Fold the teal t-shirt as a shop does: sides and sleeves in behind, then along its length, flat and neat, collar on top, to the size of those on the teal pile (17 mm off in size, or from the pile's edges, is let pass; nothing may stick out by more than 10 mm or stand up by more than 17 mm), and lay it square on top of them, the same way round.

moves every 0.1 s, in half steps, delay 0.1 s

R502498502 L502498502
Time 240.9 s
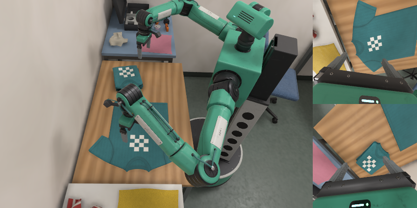C551 R488698510500600500462501407110e549655580 L479697371500600500538501592110e547683321

B498504504
B494513514
L504498496 B489525528
B483537541
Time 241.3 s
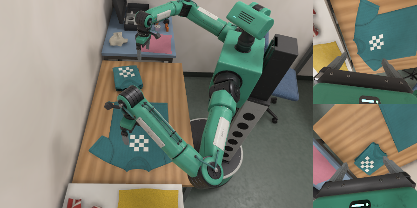C551 R487698504501600500464500407110e547655576 L481697365500600499536501593110e549683317

R504496488 B478547551
B474555560
B472558564
B472557564
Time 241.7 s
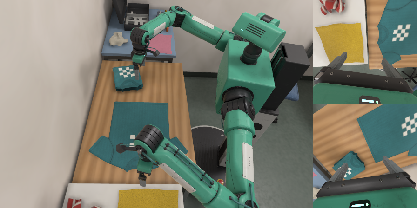C551 R484698466501600500477500403110e534654544 L497697327500600499523501597110e573683288

B473555562
B476549556
B480542547
B485531535
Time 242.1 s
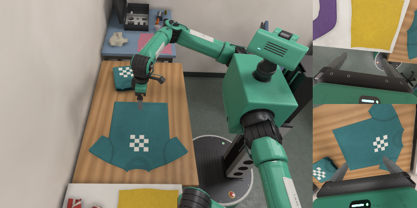C551 R490698410500600501496501400110e524654502 L529698276500600500504500600110e607683256

B492519521
hold
hold
hold
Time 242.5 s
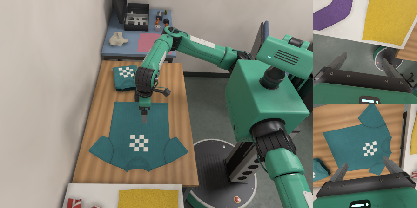C551 R493698396500600501502501400110e522655485 L539697264500600500499500600110e621683246

L504498500
hold
hold
hold
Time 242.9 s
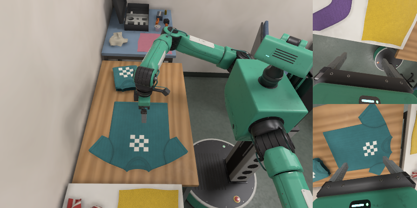C551 R493698396500600501502501400110e521654484 L539698264500600500499500600110e622683246

hold
hold
hold
hold
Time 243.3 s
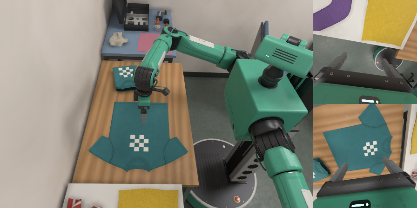C551 R493698397500600501502501400110e522655485 L539697265500600499499501600110e621683246

R502492502e500494496 L502490502e498490500
R502476502e500480496 L502476502e498476500
R502460502e500466496 L502460504e496462500
R502448502e500458496 L502446504e494454500
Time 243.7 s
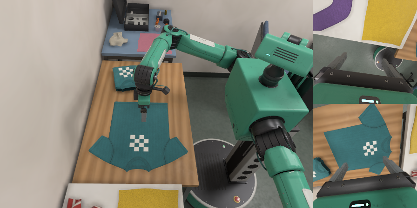C551 R493695397500600501502501400110e522653484 L539694265500600500499500600110e621681246

R502450504e500458496 L502448502e494454500
R502456502e500460496 L502456502e498456500
R502462502e498464496 L502460502e498460500
R502458502e498460496 L502456502e498456500
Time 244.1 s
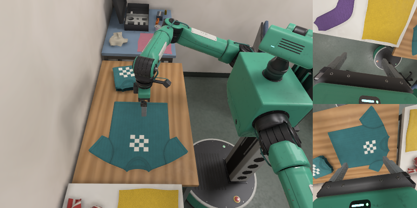C551 R493686397500600501502501400110e522644484 L539686265500600500499500600110e621672246

R502458502e498458498 L502456502e500454500
R502468504e498464498 L504468502e504458500
R502484504
L502496502
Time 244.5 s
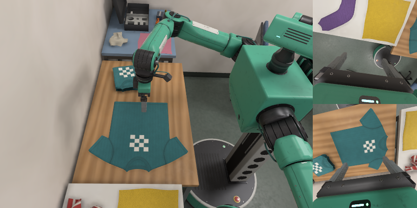C551 R493678397500600501502501400110e522635485 L539677265500600499499501600110e621664246

hold
hold
R504496502
R504498504
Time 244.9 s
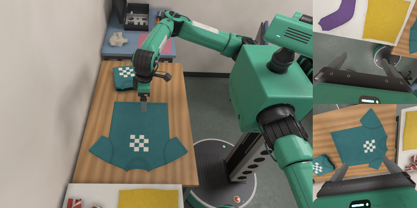C551 R493678397500600501502501400110e522635485 L539678265500600500499500600110e621663246

R500504510500506500500
R495514520500514500494
R489524530500522500500
R485532539500526500489
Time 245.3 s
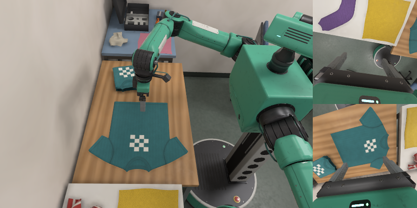C551 R492680399500600501495501400104e522635486 L539678265500600500499500600110e621663246

R483538543500530500500
R482540547500534500495
R482540547500534500500
R482540547498534502496
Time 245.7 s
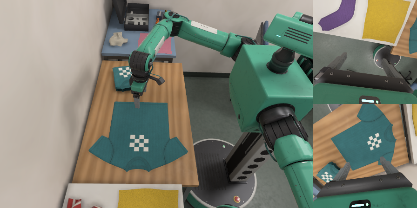C551 R488687407501600501476501403094e522639493 L539677265500600500499500600110e621663246

R482542549500534502500
R480542549500534500495
R482540547500534500500
R482542549500534500495
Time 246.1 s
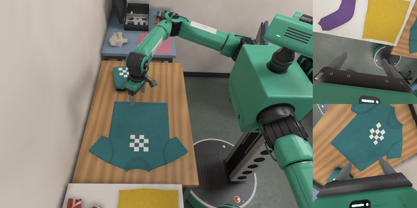C551 R484696416500600500453501412085e523644500 L539677265500600500499500600110e622663246

R482540547500534500500
R480540549500534500495
R482542549500534500500
R482542549500534502496
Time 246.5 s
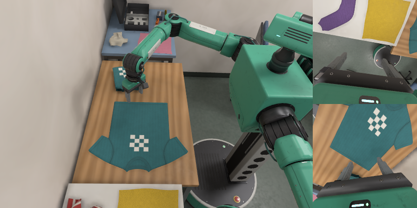C551 R480705425501600500432501426075e525648507 L539677265500600500499500600110e622663246

R482540547500534502500
R482540547500534500495
R480540547500534500500e509512520
R480542549500534500495e509516520
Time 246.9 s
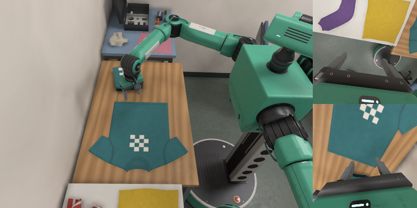C551 R475714435500600500416501445066e527653512 L539677265500600500499500600110e622663246

R482540547500534502500e509522520
R482542549500534502495e507522516
R482540549500534502500
R482540547500534500496
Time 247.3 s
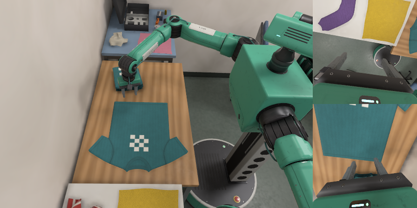C551 R471723444500600500405500468056e529656517 L539678265500600500499500600110e622663246

R484538545500532500500
R483536541500530500500
R487528532500524500500
R491520524500518502500
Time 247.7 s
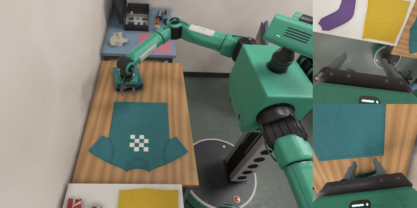C551 R467732454501600500400501493052e530660520 L539677265500600500499500600110e622663246

R496508514
R500502506500502500497
R502498502498500500497
hold
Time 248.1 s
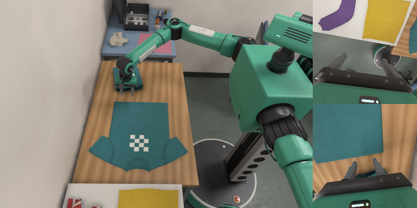C551 R465734456500600500400500499049e531662521 L539677265500600500499500600110e622663246

R502498502500500500500
hold
R502498502
hold
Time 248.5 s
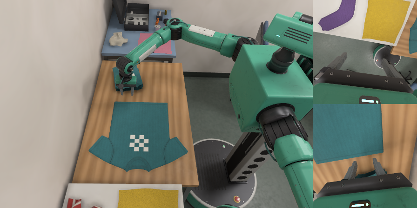C551 R465734456500600500400500499049e531662521 L539678265500600500499500600110e622663246

hold
hold
hold
R504496502
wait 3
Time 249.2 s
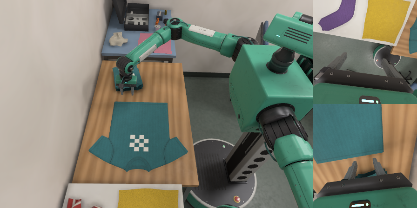C551 R466734456500600500400500499049e531662521 L539677265500600500499500600110e622663246

hold
L502500502
L502502500
L504506498502500500500
L504510496504500500500
L504516496506498500500
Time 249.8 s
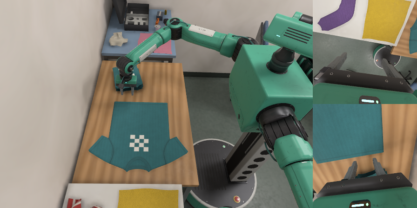C551 R466734456500600500400500499049e531662521 L539679264500600500499500600110e622664246

L504520494506498500500e504518502
L504524494506500500500e502522502
L502526494506500502500e506522502
L500534496508500502500e502526504
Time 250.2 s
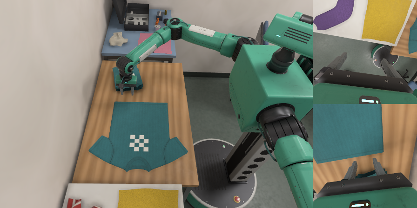C551 R466734456500600500400500499049e531662521 L539684262500600505498495600110e623667246

L500538496510502500500e500532504
L496542500510502502500e502530504
L494548502512502502500e500536506
L490550506512504502500e496536506
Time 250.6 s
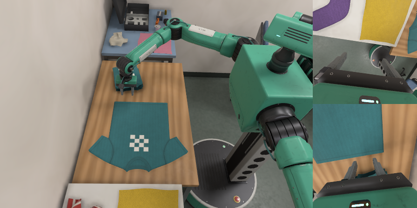C551 R466734456500600500400500499049e531662521 L539693261500599512499488599110e624674247

L486554512514506502500e490542508
L483560521514508502500e484548511
L477560527514510502500e478546511
L471564533516512503500e474546513
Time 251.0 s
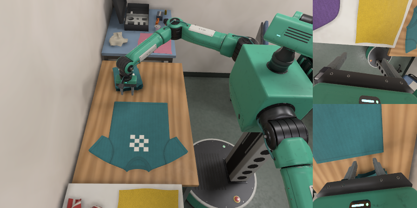C551 R466734456500600500400500499049e531661521 L535705264500598522504478597110e623684249

L465562541516514503500e469548515
L462562551516516503500e461548517
L456560562514518506500e453550520
L450556570514522506500e447548522
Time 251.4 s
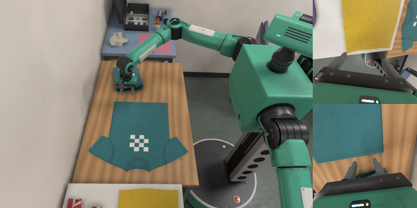C551 R466734456500600500400500499049e531661521 L527719272502594533514467593110e617694252

L445554576514524508500e439542524
L441550584514528510500e433540528
L439544592512530510500e427536531
L437536600510532510500e419528533
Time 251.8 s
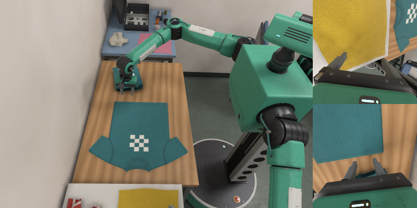C551 R466734456500600500400500499049e531661521 L516731288504591542533459585110e605703257

L438530602508532512500e417520533
L440524604506534512500e415514535
L440518606502536512500e411506537
R502498502 L442512606500536514500e409496539
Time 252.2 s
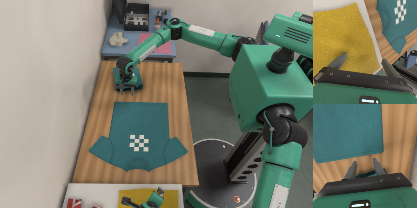C551 R466734456500600500400500499049e531661521 L502738309509589546555457572110e588707264

L446508604498536514500e411490541
L451506600496536512500e413484541
L455504594496536512500e415476541
L459500587494536512500e419468541
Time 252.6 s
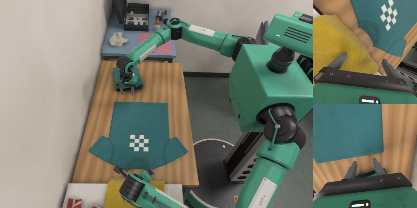C551 R466734457500600500400500499049e531661521 L491739330512591540575465555110e570705272

L461494579492534512500e423462541
L464490569488532514500e429458538
L466488561486530514500e433454538
L468488553486528512500e439452538
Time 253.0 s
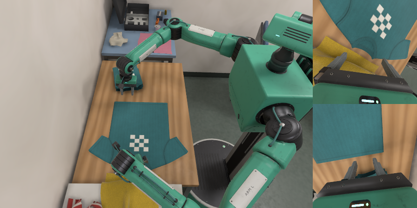C551 R466734457500600500400500499049e531661521 L482739346513594531590476537110e555697280

L470486545486526512500e443450538
L471486537484526513500e453450534
L473484527484524513500e457454534
L475484521486520512500e463454529
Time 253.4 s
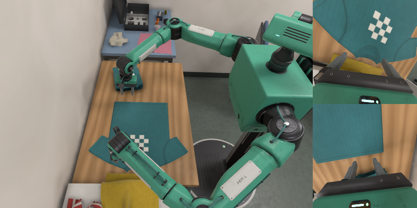C551 R466734457500600500400500499049e531661521 L475736355510598518597486521110e543687287

L477484517486518510500e467452527
L480484511486516508500e471458527
L482484509488514508500e475464525
L482486505488512508500e479468523
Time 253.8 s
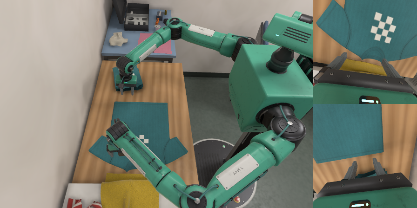C551 R466734457500600500400500499049e531661521 L470733358505600508599495509110e537677292

L486488504490510506500e483474521
L490490502492508504500e487476516
L494492500494504504500
L496494500496502502500
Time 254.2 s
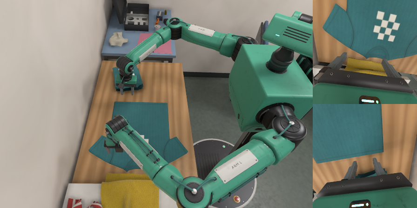C551 R466734457500600500400500499049e531661521 L467731359501600501600499502110e534670295

hold
hold
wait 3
L504496500
hold
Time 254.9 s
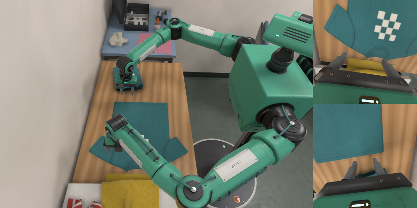C551 R466734457500600500400500499049e531661521 L466731359500600500600500502110e533669296

L504496500
hold
hold
L508486490
L511470478500496500500
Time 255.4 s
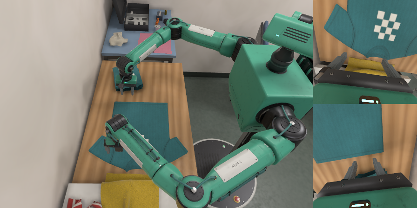C551 R466734457500600500400500499049e531661521 L467731359500600500600500502110e533669295

L519454463500492500500
L522448453500490500500
L528454445500488500500e530476455
L530468439500486500500
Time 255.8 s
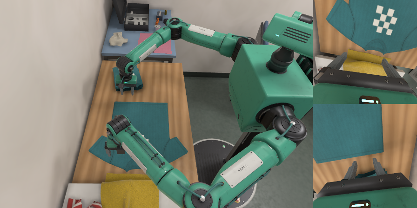C551 R466734457500600500400500499049e531661521 L470721351500600500600500507110e537666289

L534482435500484500500
L534486431500484500500
L536488429500484500500
L537490427500482500500
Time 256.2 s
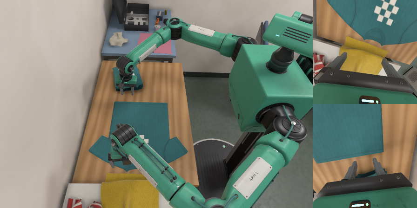C551 R466734457500600500400500499049e531661521 L477718337500600500598500518110e546663278

L539492425500482500500
L539492425500484498500e554492454
L539494423500484498500
R502498502 L541494421500484500500
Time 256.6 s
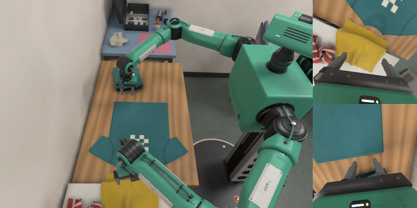C551 R466734456500600500400500499049e531661521 L484716321500600500595500530110e558663267

L541496421500484500500
L539496427500486500500
L532496441500488500500
L525498457498492500500
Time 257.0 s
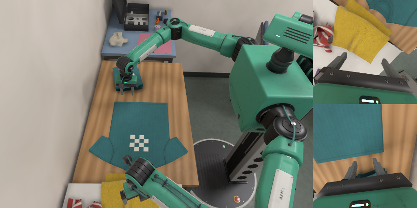C551 R466734457500600500400500499049e531662521 L493716305500600501591500541110e571662258

L513498478498496498500
hold
L502498502500500500500
hold
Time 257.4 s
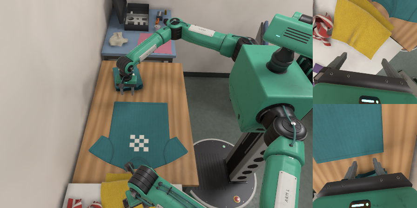C551 R466734457500600500400500499049e531662521 L495716300500600500590500543110e576662256

hold
hold
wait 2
L500496504
hold
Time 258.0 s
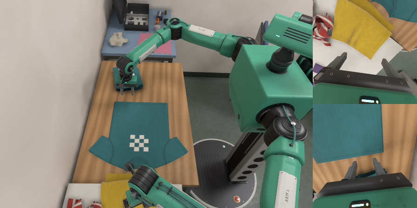C551 R466734457500600500400500499049e531662521 L495716300500600500590500543110e576662256

hold
hold
L502508498500506500497
L500518494500512500492
L500530490500518500500
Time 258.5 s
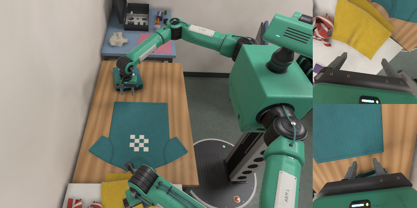C551 R466734457500600500400500499049e531662521 L494716300500600500591500542107e576662256

L498536490500522500493
L498544490500526500500e496506502
L498550492500530500495
L498550494500530502500
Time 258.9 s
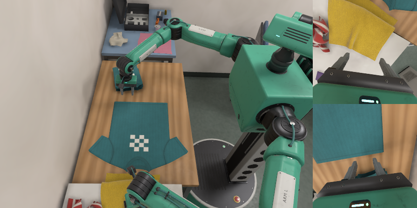C551 R466734457500600500400500499049e531661521 L494724298501600500596499527095e576664256

L500552498500526502500
L502550500500520500500
L502548500500512500500
L502540502500508500500
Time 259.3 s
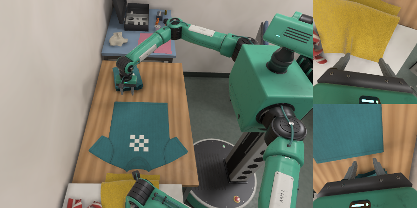C551 R466734457500600500400500499049e531661521 L493735297500600500600500509090e575667256

L502528502
L502514502
hold
hold
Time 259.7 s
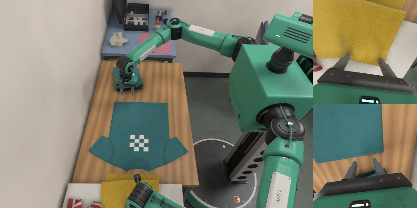C551 R466734457500600500400500499049e531661521 L493742297501600500600499505090e575669257

L502502502
L502508502
L502508502
hold
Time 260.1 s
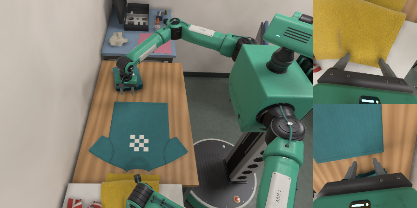C551 R466734457500600500400500499049e531661521 L493743297500600500600500505090e575670257

hold
L502500500
L502504500
hold
hold
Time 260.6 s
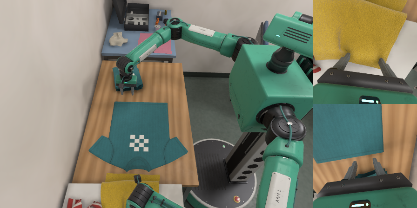C551 R466734457500600500400500499049e531661521 L493744297500600500600500505090e575670257

hold
L506500498
L510500492
L514502486
L515502479
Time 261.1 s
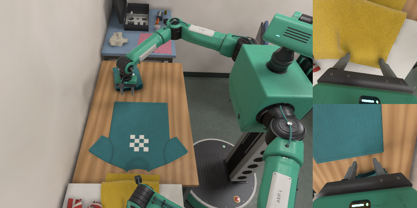C551 R466734457500600500400500499049e531661521 L494744296500600500600500505090e576670256

L519500475
L521500475
L521502473
L519502473
